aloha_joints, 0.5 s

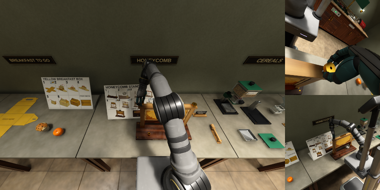R joints -29 37 -23 66 37 111 -140, 428 163 315, -4 -1 -100, -86 50 3, 21, tips 13 24 104, 21 57 105, 5 58 105. Torso joints 589. Base. Head 0 45. Camera 21 159 783, 71 0 -71, 0 -100 0
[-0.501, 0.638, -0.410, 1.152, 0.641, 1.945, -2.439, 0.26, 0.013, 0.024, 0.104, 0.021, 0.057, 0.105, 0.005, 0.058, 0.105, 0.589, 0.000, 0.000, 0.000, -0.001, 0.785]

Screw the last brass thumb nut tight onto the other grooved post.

[-0.506, 0.632, -0.407, 1.196, 0.631, 1.900, -2.471, 0.08, 0.015, 0.041, 0.098, 0.019, 0.050, 0.103, 0.005, 0.049, 0.101, 0.589, 0.000, 0.000, 0.000, -0.002, 0.784]
